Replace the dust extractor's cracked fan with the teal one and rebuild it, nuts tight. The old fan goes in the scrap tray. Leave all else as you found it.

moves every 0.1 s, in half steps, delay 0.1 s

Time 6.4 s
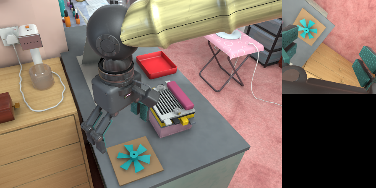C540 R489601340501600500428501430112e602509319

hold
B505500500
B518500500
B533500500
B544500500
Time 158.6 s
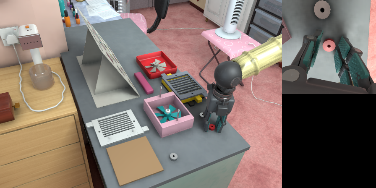C540 R571670405500600500600500491036e680567429

hold
R500498498500500500464
hold
hold
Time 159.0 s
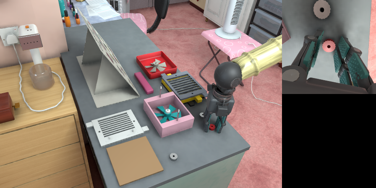C540 R571670405500600500600500491026e680568429

hold
hold
hold
R500486500
R496468501500498500500
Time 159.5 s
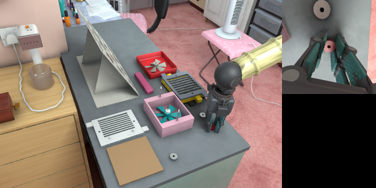C540 R571670405500600500600500491020e680568429

R484446504500488500500
R469432508500472500500e486478493
R441434518500448500500e457480500
R414446529500426500500e427480505
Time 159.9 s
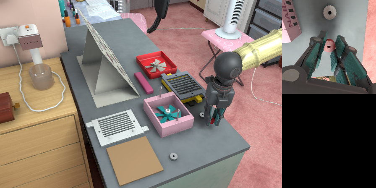C540 R567659406500600500600500501020e680564428

R399462533502412500500e410490511
R393472534502408501500e406502512
R393476534500408502500e406508512
R397480533500410502500e410512509
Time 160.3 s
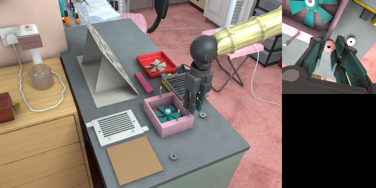C540 R547650413501600500581499559020e662561429

R422496525500430502500e432514508
R452514516502456501500e456518506
R479528507502480501500
R494536501500494502500
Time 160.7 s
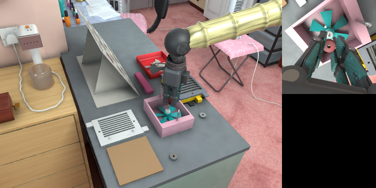C540 R530649418501600500541500591020e646564431

R500526500
hold
hold
hold
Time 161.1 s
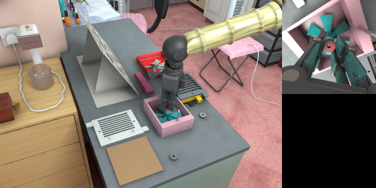C540 R529654418500600500539500592020e645566431

R500510498
R500520500
R500522500
R500518498
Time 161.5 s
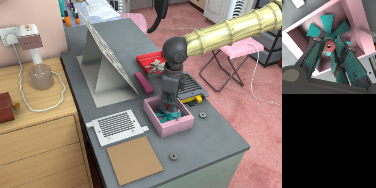C540 R529656418500600500539500592020e645567432

hold
R500504500
R500502500
hold
R500502500500508500500
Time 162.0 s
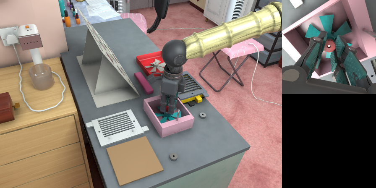C540 R529658418500600500539500592020e644568432

R500502500500544500500e500494498
R500502500500582500500
R500502500500602500500e493474489
R500502500500606500500
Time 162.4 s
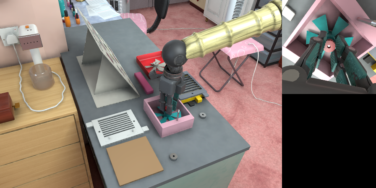C540 R529658418500600500565500576020e643565431

R500502500500604500500e493474487
R500502500500604500500
R500502500500606500500e490472486
R500502500500606500500
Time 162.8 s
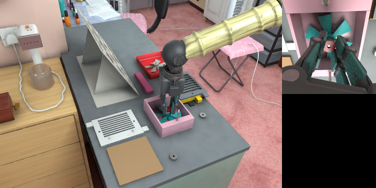C540 R529658418500600500600500496020e642559428

R500502500498604500500
R500502500498606500500e485466479
R500502500500610500500
R500502500500610500500e482462476
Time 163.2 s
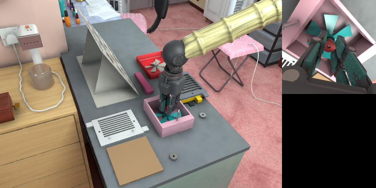C540 R529658418500600500567500426020e639552424

R500502500500610498500
R500502500498610500500e476458469
R498502500498610500500e474458467
R498502500498612499500
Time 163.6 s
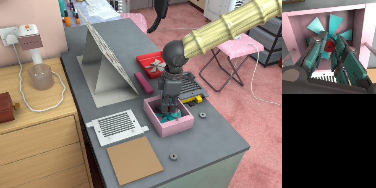C540 R529658418499600500490500400020e635542417

R498502500500614498500e465454457
R498502499500616498500
R498502500500614500500
R498502499500614500500e453452443
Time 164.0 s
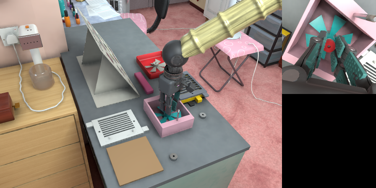C540 R529658418500600500418500442020e628532408

R498502499500616500500
R498502500498614500500
R498502499498616500500e445462433
R498502499500616500500e443468434
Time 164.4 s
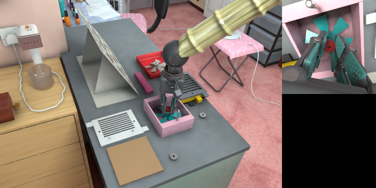C540 R529658418500600500403500525020e617522394

R498500499500610498515
R498500500500570498500
R498500500502526500500
hold
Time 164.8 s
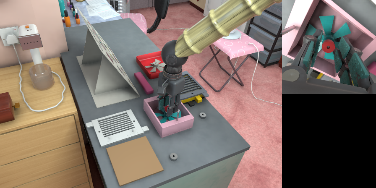C540 R529658418500600500438500578035e607516382

R502500500500494500500
R500498498500456500500e526510531
R500498498500412500500
R502498501500390500500e558532570
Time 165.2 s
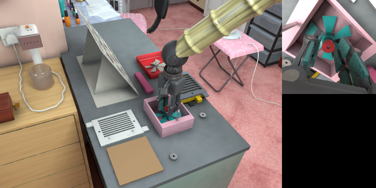C540 R529658418500600500422500562035e609517383

R500500500500386500500
R498498499500384500500e558544568
R500500498502384500500
R500500502500384500500e550550562
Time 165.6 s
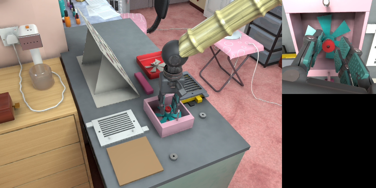C540 R529658418500600500402500481035e620524398

R500500500500384500500
R500500500500386500500e542552556
R500500498500386500500
R500500498500388502500e534552545
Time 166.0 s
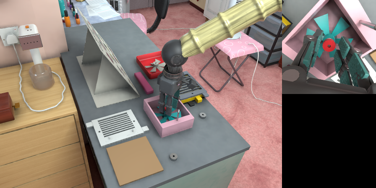C540 R529658418500600500451500413035e630535411

R500500500500390502500
R500502500500390500500e525548535
R500500498500390500500
R500500500500390500500e520544530
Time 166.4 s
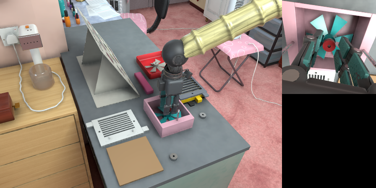C540 R529658418500600500532500405035e636546420

R500500500502390500500
R500502498500392500500e516540525
R500500498500394500500
R500500500500394502500e515538521
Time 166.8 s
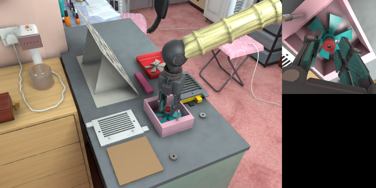C540 R529658418500600500591500459035e640554425

R500500498500396502500
R500502500500396500500e510534516
R500500500502394500500
R500500500500396500500e510532514
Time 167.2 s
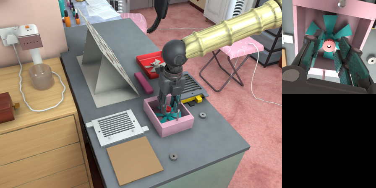C540 R529658418500600500593500536035e642562429

R500498498500396500500
R500500498500398500500e507528513
R500500498500430500500
R500500500500472500465
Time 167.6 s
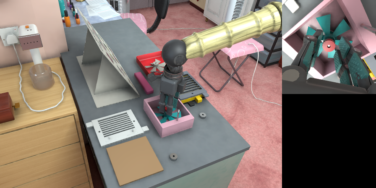C540 R529658418500600500544500590035e644568432

R500498500
hold
hold
hold
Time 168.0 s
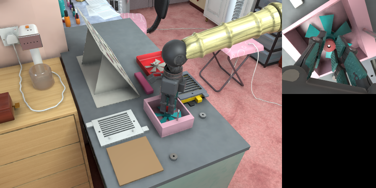C540 R529658418500600500539500592021e644569432

hold
R500500498500544500500
R500500498500588500500e496480491
R500500498500604500500
R500500498500604500500e493474489
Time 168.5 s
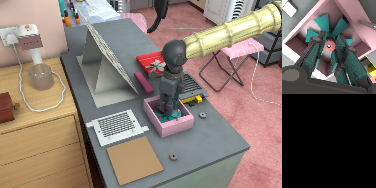C540 R529658418500600500566500575021e644566431

R500500498500604500500
R500500498500604500500e490472486
R500500498498606500500
R500500498498604500500e490470484
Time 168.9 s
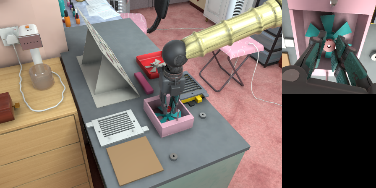C540 R529658418500600500600500506021e642560428

R500500498498606500500
R500500498500606500500e487466480
R500500498500604500500
R500500498498606500500e482464478
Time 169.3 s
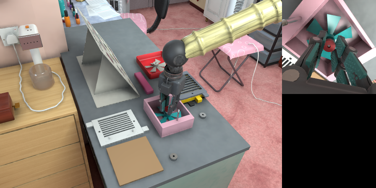C540 R529658418500600500574500433021e640553424

R500500498498608499500
R500500498498610499500e476458471
R500500498498610499500
R500500498498610499500e473458463
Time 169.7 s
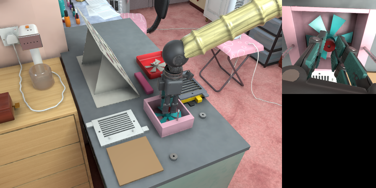C540 R529658418500600500503500400021e635543418

R500500498498614499500e470456460
R500500498498616500500e464454455
R498500499498616500500e462452452
R498500499498614499500
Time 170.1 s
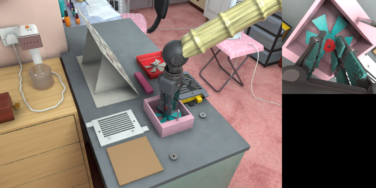C540 R529658418500600500426500432021e629533409

R498500499498614500500e453456443
R498500499500614500500
R500500498500616500500e447460435
R498500499500616500500
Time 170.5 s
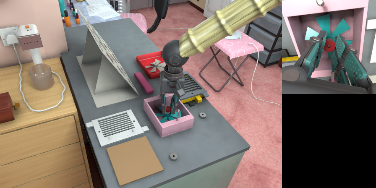C540 R529658418500600500401500512021e619523396

R498500499500612500514e442468432
R498500499500576500500
R498500499500530498500
R502500501500506500500
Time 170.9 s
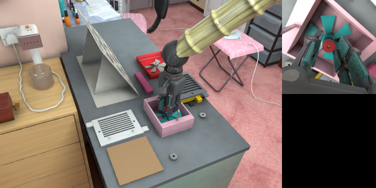C540 R529658418500600500436500577036e608517383

R502500501500498500500
R500498498500460500500
R498498499500414500500e544522553
R502500500500390500500e558534570
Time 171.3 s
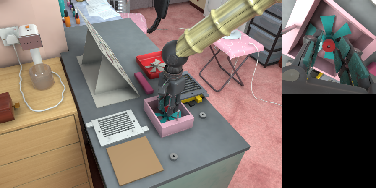C540 R529658418500600500429500571035e609517385

R502500501500386500500
R500498498502384500500e555544567
R498498499502384500500
R500500500500386500500
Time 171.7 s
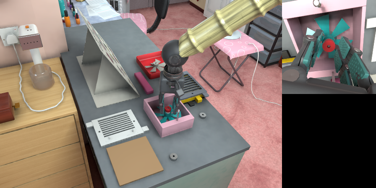C540 R529658418500600500400500505035e621525399

R500502500500386500500e545552559
R500500500500384500500
R500500500500386500500e538552548
R500500498500388500500
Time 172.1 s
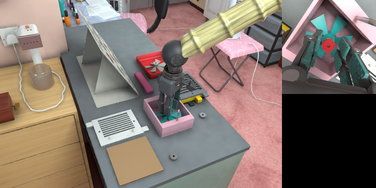C540 R529658418500600500441500420035e630536412

R500500498500390500500e530548538
R500500500500390500500
R500502500500390500500e522544532
R500500498500392500500
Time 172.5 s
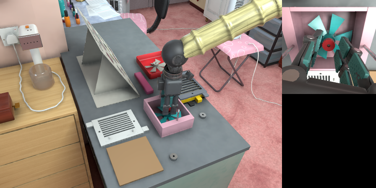C540 R529658418500600500520500402035e637546420

R500500498500394500500e519542526
R500500498500394500500
R500500500500394500500e515538521
R500500500500394500500
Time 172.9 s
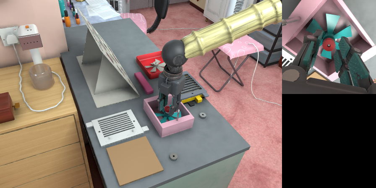C540 R529658418500600500585500447035e640555426

R500500500500396502500e512534518
R500500500500396502500
R500500498500396500500e510534516
R500500498500394500500
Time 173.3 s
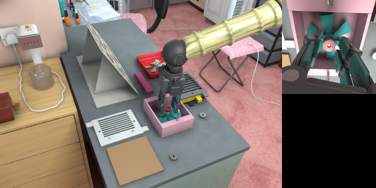C540 R529658418500600500597500523035e643562429

R500500500500396500500
R500500500502396500500e507524511
R500500498500424500500
R500502500500466500465
